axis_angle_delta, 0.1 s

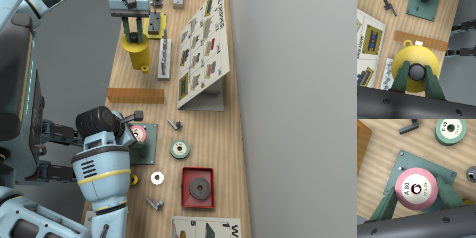R 398 -113 91, 33 12 -94, 38 -93 1, 69. L 450 158 254, -7 -34 -94, -98 20 0, 27. Camera 480 -383 777, 10 40 -91, 98 -18 3

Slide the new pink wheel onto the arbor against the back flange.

right position: 0.0 0.0 -1.6; rotation: 0.91 0.16 0.39 0.2; gripper: 6.0
left position: 0.0 0.0 0.1; rotation: -0.55 -0.83 0.13 0.1; gripper: 0.0
